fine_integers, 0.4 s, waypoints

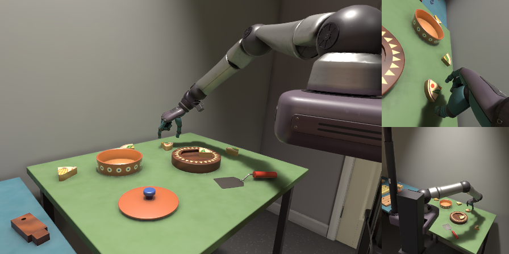R 676 -270 58, 18 -10 -98, 59 81 2, 46, tips 15 5 125, 15 88 126, 6 44 74, -10 40 66, -22 39 60. Base. Camera 64 567 354, 50 -83 -24, -85 -53 7
67596,-26954,5776,9094,27927,-623,4551,1481,529,12452,1519,8809,12566,614,4350,7422,-1013,4016,6602,-2152,3909,5981,0,0,0

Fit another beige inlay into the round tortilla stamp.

68002,-26790,3820,9025,27875,-627,4544,1479,684,12453,1521,8669,12565,616,4356,7373,-1019,4013,6581,-2076,3920,5919,-2,-5,-1
